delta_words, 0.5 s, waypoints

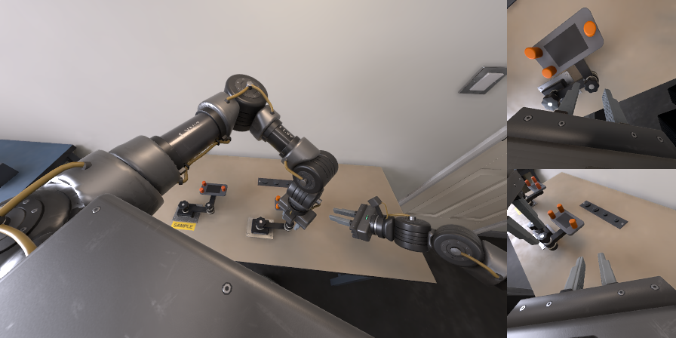R 301 592 256, -61 60 52, 64 0 77, 25. L 135 594 231, 0 100 0, 68 0 -74, 42. Head 25 52. Camera 701, 0 78 62, 100 0 0

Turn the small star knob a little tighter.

R right 0 tipaway 0 L right 2 down 22 away 3 ccw 4
